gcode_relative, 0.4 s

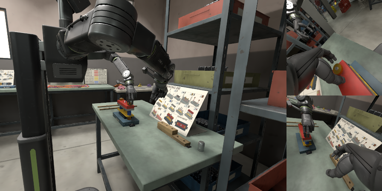R 423 -258 230, -21 31 -93, 82 57 0, 40, tips 12 13 105, 20 65 106, 5 66 106, -8 34 55, -17 33 50. L 410 16 156, 0 0 -100, 13 99 0, 53, tips 15 -4 105, 20 -69 105, 5 -69 105, -8 -34 55, -18 -33 50. Base. Camera 43 -835 372, 48 86 -18, 88 -48 4

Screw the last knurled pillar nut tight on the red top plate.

T1 G91 G1 X0.0 Y0.0 Z0.0 A0.0 B0.0 C0.0 S40.2
T2 G91 G1 X0.2 Y-0.1 Z-3.3 A0.0 B0.0 C0.0 S46.5
T2 M100 (thumb) -0.7 -2.5 -0.1
